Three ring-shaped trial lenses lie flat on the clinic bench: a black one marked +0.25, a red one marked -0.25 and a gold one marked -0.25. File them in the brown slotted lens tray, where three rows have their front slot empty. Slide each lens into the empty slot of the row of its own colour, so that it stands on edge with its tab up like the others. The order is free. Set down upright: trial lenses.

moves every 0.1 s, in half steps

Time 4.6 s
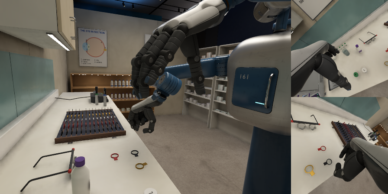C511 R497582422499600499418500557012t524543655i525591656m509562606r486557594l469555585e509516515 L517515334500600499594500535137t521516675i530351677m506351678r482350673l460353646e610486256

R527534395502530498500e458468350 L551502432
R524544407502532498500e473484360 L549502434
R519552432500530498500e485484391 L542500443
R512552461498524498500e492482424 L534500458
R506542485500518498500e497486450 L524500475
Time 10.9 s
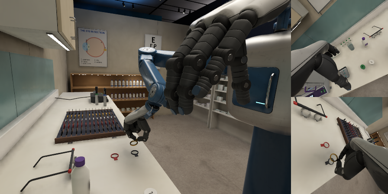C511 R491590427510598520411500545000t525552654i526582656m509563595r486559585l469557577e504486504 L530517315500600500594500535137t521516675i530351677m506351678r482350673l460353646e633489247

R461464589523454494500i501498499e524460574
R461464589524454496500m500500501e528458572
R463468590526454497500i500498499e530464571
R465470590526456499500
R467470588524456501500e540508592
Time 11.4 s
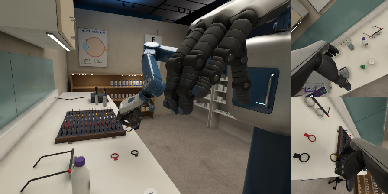C511 R480581452501589545400500503000t525552654i526582656m509562596r486559585l470557577e513475525 L530516315500600500594500535137t521516675i530351677m506351678r482350673l460353646e633489247

R469476590523454504500e552538611
R469480592523454506500e560548612
R469482592523454508500e568540608
R471484589523454510500
R473488589521454512500
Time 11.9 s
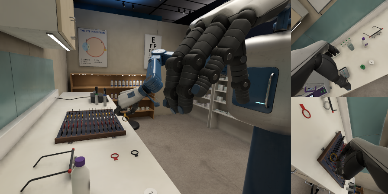C511 R469575477475576559408501460000t525552654i526582656m509562596r486559585l470557577e530484556 L530516316500600500594500535137t521516675i530351677m506351678r482350673l460353646e633489247

R475490587519456512500
R477492585518456514500
R479494583516458514500
R478496581514460515500
R480500577512460517500
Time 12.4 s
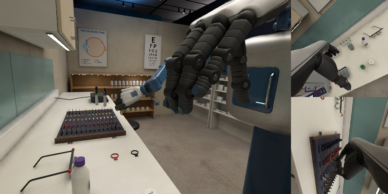C511 R461573497446563556429502430000t525552654i526582656m509562596r486559585l470557577e561495582 L530516316500600500594500535137t521516675i530351677m506351678r482350673l460353646e633489247

R480502577510458517500
R478502581510458517500
R479504587508456519500
R477504587508454521500
R477506589506456521500
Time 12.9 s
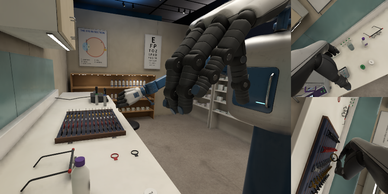C511 R453573519416544532465503406000t525552654i526582656m509562596r486559585l470557577e593506594 L530516316500600500594500535137t521516675i530351677m506351678r482350673l460353646e633489247

R477506587504458520500
R479508583504458518500
R476506581504460518500e516546496
R476508581502460518500e487534493
R474506579498460520500e455506493
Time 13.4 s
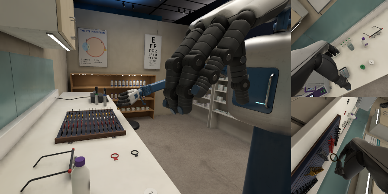C511 R446576539404527497504505400000t525552654i526582656m509562596r486559585l470557577e603517594 L530516316500600500594500535137t521516675i530351677m506351678r482350673l460353646e633489247

R475502567498468516500e437484493
R479500548499478512500e431474491
R484498536499482510500e429460489
R487498533499484508500e418444486
R485502532499486508500e407440480
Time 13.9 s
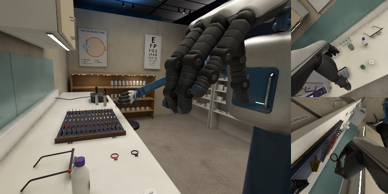C511 R441577552405515473528505404000t525552654i526582656m509562596r486559585l470557577e586509592 L530516316501600500594500535137t521516675i530351677m506351678r482350673l460353646e633489247

R483506528499488508500
R482514520497490508500
R484520516497492508500
R485524512499492508500
R487524511499492508500
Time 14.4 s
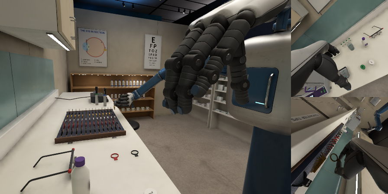C511 R437581558408506462539506408000t525552654i526582656m509562596r486559585l470557577e563501582 L530516316501600499594500535137t521516675i530351677m506351678r482350673l460353646e633489247

R488528503497496508500e431528457
R488532497497500508500e452538465
R493528495e465534475
R497514494e483520488
R500502496e494514497
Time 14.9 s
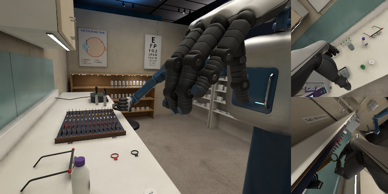C511 R435587558409501459541506409000t525552654i526582656m509562596r486559585l470557577e552507575 L530516316501600500594500535137t521516675i530351677m506351678r482350673l460353646e633489247

R502498498500502500500e496514498
hold
hold
hold
hold
hold
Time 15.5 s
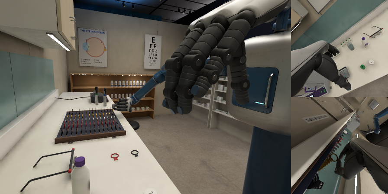C511 R434587558409501460540506409000t525552654i526582656m509562596r486559585l470557577e553508576 L530516316501600500594500535137t521516675i530351677m506351678r482350673l460353646e633489247

R504494496
R505492493
hold
hold
hold
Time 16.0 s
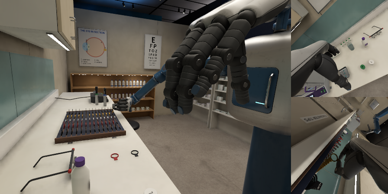C511 R435587558408501460540506409000t525552654i526582656m509562596r486559585l470557577e554508577 L530516316501600500594500535137t521516675i530351677m506351678r482350673l460353646e633489247

R502498498
R502502500
R502506500
R502508500
R502506500500500502500e489518491
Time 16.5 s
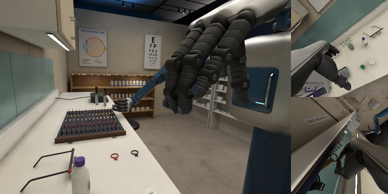C511 R434589558409501460540506409000t525552654i526582656m509562596r486559585l470557577e552509575 L530516316501600500594500535137t521516675i530351677m506351678r482350673l460353646e633489247

R502506500e493520493
R504506498e491516493
R504504498e493516495
R502506498e493516493
R502506500e493516493
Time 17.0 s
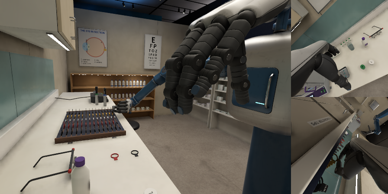C511 R434591558409500459541506409000t525552654i526582656m509562596r486559585l470557577e552512575 L530516316501600500594500535137t521516675i530351677m506351678r482350673l460353646e633489247

R502506498e493518493
R504508500
R504506500
R504506500
R504506500
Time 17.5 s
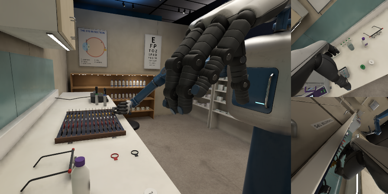C511 R434594558409500459541506409000t525552654i526582656m509562596r486559585l470557577e552515574 L530516316501600500594500535137t521516675i530351677m506351678r482350673l460353646e633489247

hold
Rl501500501
Rt500501500
hold
hold
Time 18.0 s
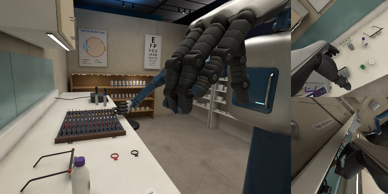C511 R434595558409500459540507409000t524552655i526582656m509562596r486559586l470557578e551515574 L530516316501600500594500535137t521516675i530351677m506351678r482350673l460353646e633489247

Rt500501500i500499500
Rt500499500i500501500l500500499
Rl500500499
Rt500498500i500502500l500500499
Rt500496500i499503500m500500503r500499502l500500502
Rt500495500i499504500r500500503
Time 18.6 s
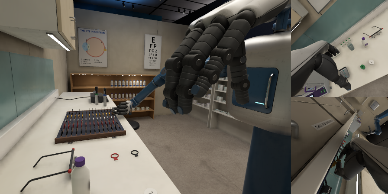C511 R434595558409500459540507409002t524550655i525584656m509562597r486559586l469557578e551515574 L530516316501600500594500535137t521516675i530351677m506351678r482350673l460353646e633489247

Rm500500503r500500503l500500502
Rm500500503r500500503l500500502
Rm499500503r500500503l500500502
Rm499500503r500500503l501500502
Rm500500503r500500503l501500502
Rm500500503r500499502
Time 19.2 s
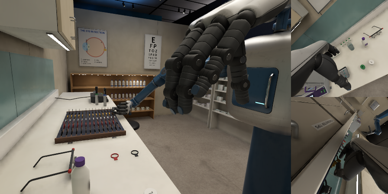C511 R434595558409500459540507409008t524546655i525588656m509562604r486558593l469557583e551515574 L530516316501600500594500535137t521516675i530351677m506351678r482350673l460353646e633489247

Rr500499502l500499502
hold
R506494499t501498500i500502500m500500501l501499501
R516484502500500498500t501497500i500503500l501499501
R529470505501498494500t500497500e535478526
R547456503505496489500
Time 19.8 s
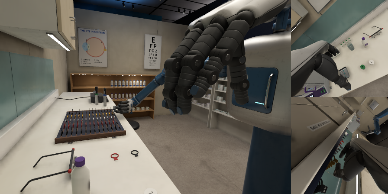C511 R438592559409503459541506409012t525543655i525591656m509562605r486557594l470555585e556512577 L530516316501600500594499535137t521516675i530351677m506351678r482350673l460353646e633489247

R557448488508490483500
R553452446513478474500
R541464407517466466500
R532470388520462464500
R532472384524462463500
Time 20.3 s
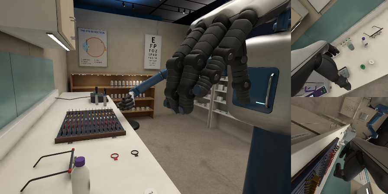C511 R451584538425533443562506422012t524543655i525591656m509562605r486557594l470555585e570502586 L530516316501600500594500535137t521516675i530351677m506351678r482350673l460353646e633489247

R534472384526462465500
R538472381526460465500 L506496499
R537476377529460467500
R537480373531462471500
R537484371534462474500e415490453 L502500498
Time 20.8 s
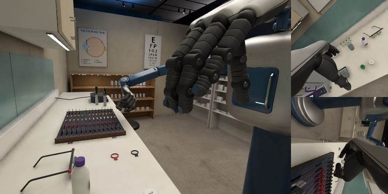C511 R461580509456564437584503445012t524543655i525591656m509562605r486557594l470555585e561500582 L530516316501600500594500535137t521516675i530351677m506351678r482350673l460353646e633489247

R537488369536464476500e403482442
R536492367534464480500
R540498367535464484500
R541502369535464486500
R541504369533466488500e394480394
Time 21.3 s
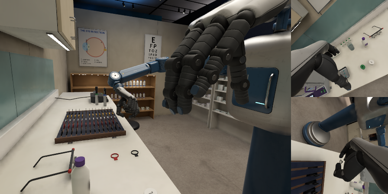C511 R474581471490589456598501480012t524543655i525591656m509562605r486557594l470555585e537496564 L530516316501600499594500535137t521516675i530351677m506351678r482350673l460353646e633489247

R543510369531468493500e397476384
R543514369532468495500
R543516373530470497500
R543518377528470499500e421516363
R544518381526472501500e433532364
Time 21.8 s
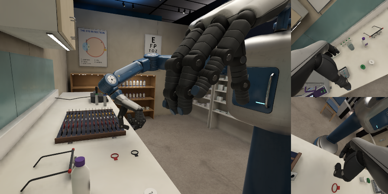C511 R485587438502598483600499509012t524543655i525591656m509562605r486557594l470555585e513493531 L530516315501600500594500535137t521516675i530351677m506351678r482350673l460353646e633489247

R542520383526472503500e441530355
R536528400523472504500e455516360
R530540422517474504500e469510379
R519546456509480505500
R510540483502486502500
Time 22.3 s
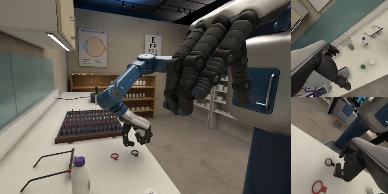C511 R492596418501600500595499531012t524543655i525591656m509562605r486557594l470555585e503498498 L530517315501600500594500535137t521516675i530351677m506351678r482350673l460353646e633489247

R502526500498492502500
R503514506
R502504504498498500500
hold
hold
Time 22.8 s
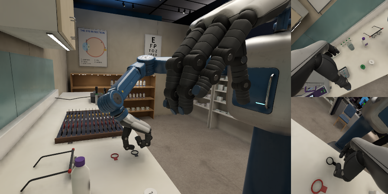C511 R492600418501600500594499535012t524543655i525591656m509562605r486557594l470555585e503500496 L530516315500600500594500535137t521516675i530351677m506351678r482350673l460353646e633489247

L502498502
hold
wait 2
R501500506
hold
R500500504
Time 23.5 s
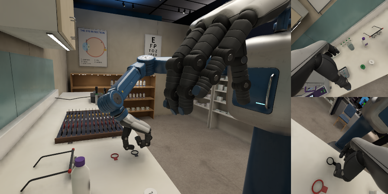C511 R492600418501600500594499535012t524543655i525591656m509562605r486557594l470555585e503500497 L530516315500600500594500535137t521516675i530351677m506351678r482350673l460353646e633489247

hold
hold
R502514502
R502530504
R504540504
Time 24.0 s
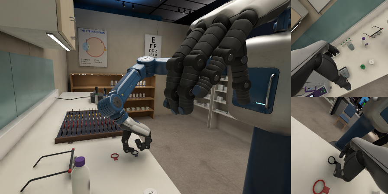C511 R492604418501600500594499535012t524543655i525591656m509562605r486557594l470555585e503502496 L530516315500600500594500535137t521516675i530351677m506351678r482350673l460353646e633489247

R502538502500502500500
R502528502
R502514502
R502506504
R502508504i499500501
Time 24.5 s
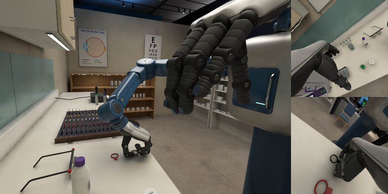C511 R492610418501600500594499534012t524543654i525590655m509562605r486557594l470555585e503505495 L531516315500600500594500535137t521516675i530351677m506351678r482350673l460353646e633489247

hold
Ri499500502
Rt500501501
hold
Rt500501501i499501502
R500504502
R500502502i499501502
R502502502i499501502
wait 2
